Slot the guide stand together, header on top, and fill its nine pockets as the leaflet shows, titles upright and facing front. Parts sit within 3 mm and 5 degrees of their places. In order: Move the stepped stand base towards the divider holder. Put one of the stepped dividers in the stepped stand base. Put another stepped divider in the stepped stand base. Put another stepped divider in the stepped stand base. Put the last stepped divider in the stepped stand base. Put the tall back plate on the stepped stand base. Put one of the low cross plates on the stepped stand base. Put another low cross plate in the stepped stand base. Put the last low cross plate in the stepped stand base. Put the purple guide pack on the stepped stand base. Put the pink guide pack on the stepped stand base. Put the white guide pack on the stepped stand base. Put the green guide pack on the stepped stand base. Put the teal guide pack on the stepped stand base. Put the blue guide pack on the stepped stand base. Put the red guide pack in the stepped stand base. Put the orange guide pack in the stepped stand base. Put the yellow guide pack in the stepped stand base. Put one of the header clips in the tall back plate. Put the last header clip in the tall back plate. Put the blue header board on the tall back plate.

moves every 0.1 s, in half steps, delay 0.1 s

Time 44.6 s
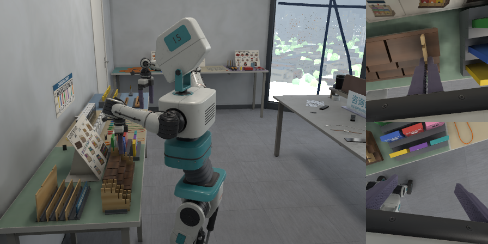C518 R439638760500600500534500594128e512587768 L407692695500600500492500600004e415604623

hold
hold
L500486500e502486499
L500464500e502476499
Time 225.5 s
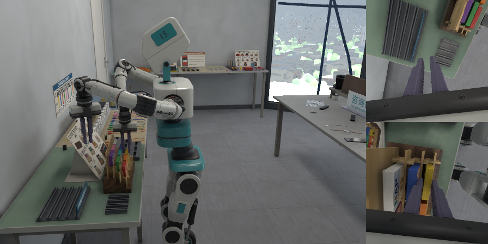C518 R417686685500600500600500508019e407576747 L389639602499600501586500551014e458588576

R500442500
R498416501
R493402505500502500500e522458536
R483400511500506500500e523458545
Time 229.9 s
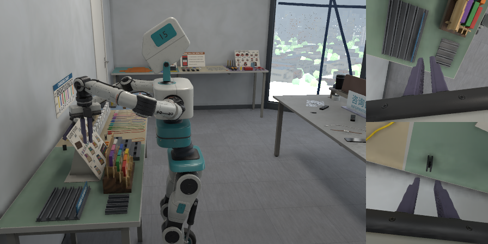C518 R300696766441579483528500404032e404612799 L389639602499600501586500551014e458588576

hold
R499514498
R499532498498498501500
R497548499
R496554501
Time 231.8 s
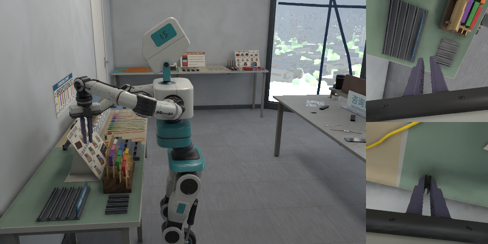C518 R299712766441579482529500404013e403624795 L389639602499600501586500551014e458588576

hold
R500478500
R500452500
R500424500
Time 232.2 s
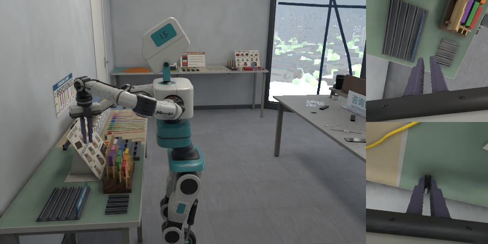C518 R299710766441579482529500404012e403623796 L389639602499600501586500551014e458588576

R500406500e506434523
R503396498e508428519
R505396497502498499500
R506396491
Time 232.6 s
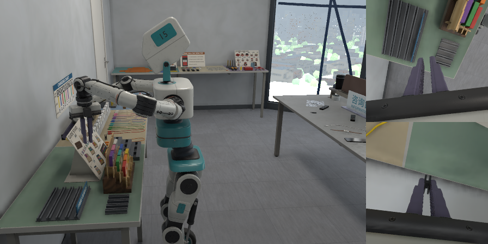C518 R299691766441578482529500404012e405609800 L389638602499600501586500551014e458588576

R507394488499496498500
R510396486499494498500
R514398481500494500500
R517398476500494500500
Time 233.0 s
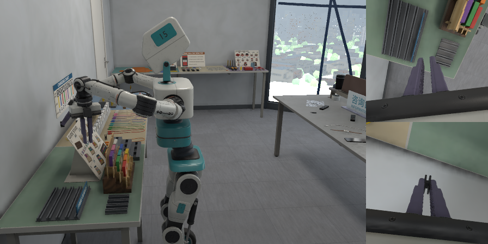C518 R301668764442579480532500405012e408597804 L389639602499600501586500551014e458588576

R523400470500490500500
R529406461500488500500
R536414454499486498500
R543422442499482498500e516462499
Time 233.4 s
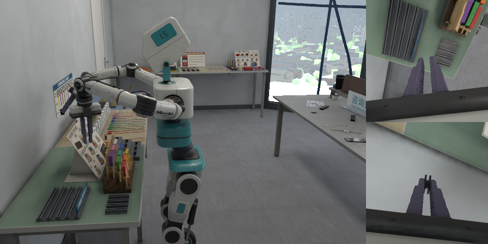C518 R306645757443578477538500408012e412588806 L389639602499600501586500551014e458588576

R550434435500480500500
R557450424500478500500
R563466418499474498500
R565482414499472498500
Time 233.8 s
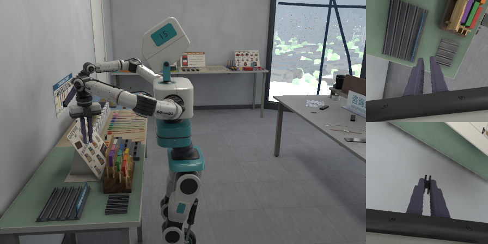C518 R317631743447578468551500414012e416581806 L389639602499600501586500551014e458588576

R567494413500472500500
R568500412500474500500
R568500412499474498500e498488487
R568502412499472498500e495488482
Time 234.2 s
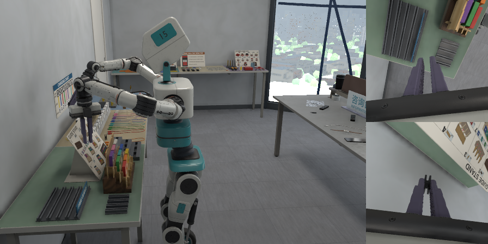C518 R332628724454579458568500426012e416579805 L389639602499600501586500551014e458588576

R568504412500472500500
R569504414500472500500
R569504414499474498500
R569504414499474498500
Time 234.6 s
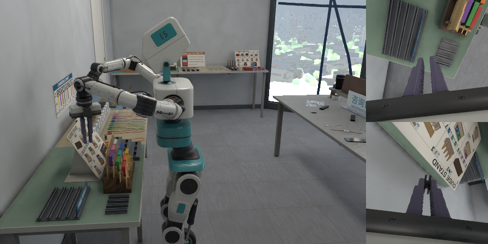C518 R348629705464579450581501442012e415576800 L389639602499600501586500551014e458588576

R569504414500472500500
R569502414500472500500e485492460
R569502414499474498500e484492455
R569502414497474499500e483496454
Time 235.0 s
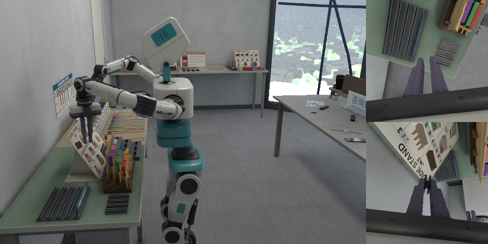C518 R363630686475579444592500460012e411575792 L389638602499600501586500551014e458588576

R571504415498472501500
R569506417500472500500
R569510417499474498500
R569518417499474498500
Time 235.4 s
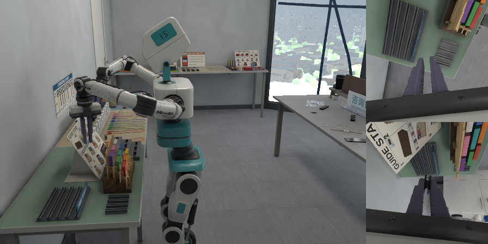C518 R379630667487579440598500479012e407575780 L389638602499600501586500551014e458588576

R567524418498474501500
R563536423498476501500
R557548432498478501500
R543560449500484500500
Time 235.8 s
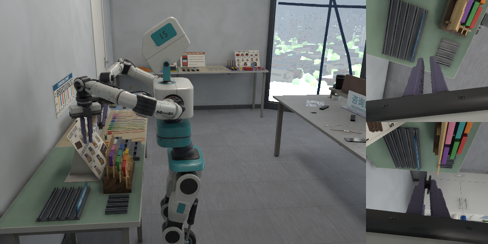C518 R394636649499579438600500499012e404578765 L389639602499600501586501551014e458588576

R526562468500490500500e492524467
R514550485e495518482
R505534497e497512495
R500522500e497508499
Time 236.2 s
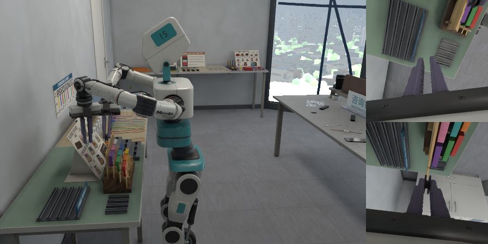C518 R401649641505579439600500508012e402584757 L389639602499600501586500551014e458588576

R500514500e497506499
R500508500500498500500e498504501
Re501498502
R498500501
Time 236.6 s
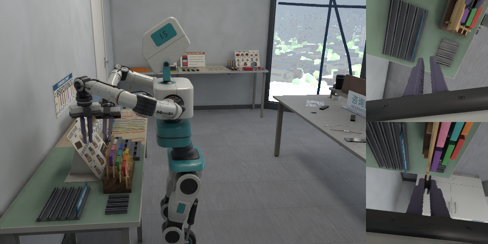C518 R401652641505579438600500508012e401585756 L389638602499600501586501551014e458588576

hold
hold
R500504500
R500510500500502500500
R500512500
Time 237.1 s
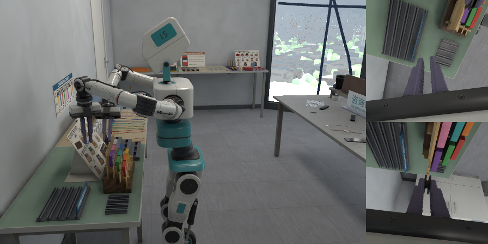C518 R401653641505579439600500508012e401585756 L389639602499600501586500551014e458588576

R498510501
R499510503
R501512502
R500512500
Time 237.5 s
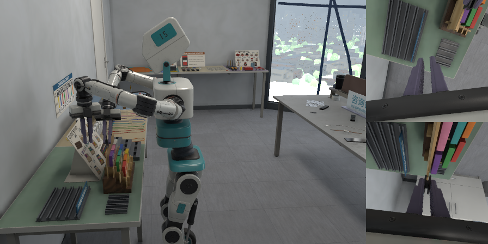C518 R401655641505579438600500508012e401585756 L389639602499600501586500551014e458588576

R500512500
R500510500
R500510500
R500512500
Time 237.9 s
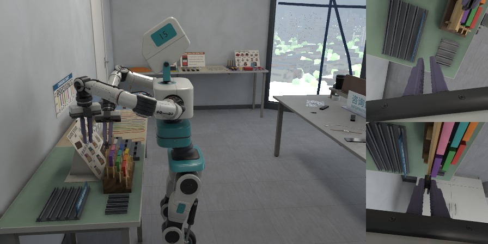C518 R401658642505579438600500508012e401586756 L389639602499600501586500551014e458588576

R500512500
R500512500
R500512500
R500510500
